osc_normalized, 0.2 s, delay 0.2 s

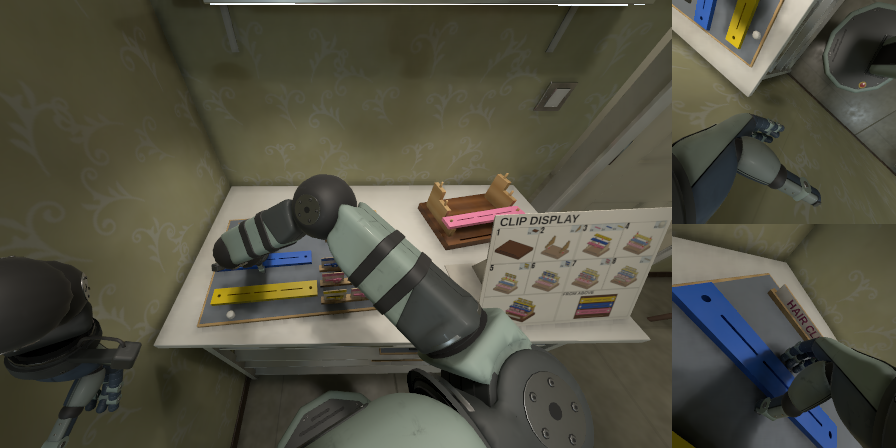R 572 -5 23, 0 0 -100, 94 -34 0, 60, tips 12 3 104, 18 76 105, 4 76 105, -11 76 103. L 266 250 226, -71 44 -55, -62 0 79, 81, tips 13 10 103, 18 -89 104, 3 -90 105, -11 -90 102. Base. Head -26 47. Camera 127 -34 606, 61 -30 -73, -43 -90 0

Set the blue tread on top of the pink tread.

[0.000, 0.000, 0.000, 0.000, 0.000, 0.000, -0.41, 0.006, 0.043, -0.004, 0.000, -0.031, 0.000, 0.000, -0.025, 0.000, 0.000, 0.000, 0.000, 0.000, 0.000, 0.000, 0.000, 0.000, 0.000, -1.00, 0.000, 0.000, 0.000, 0.000, 0.000, 0.000, 0.000, 0.000, 0.000, 0.000, 0.000, 0.000, 0.000, 0.000, 0.000, 0.000, 0.000]
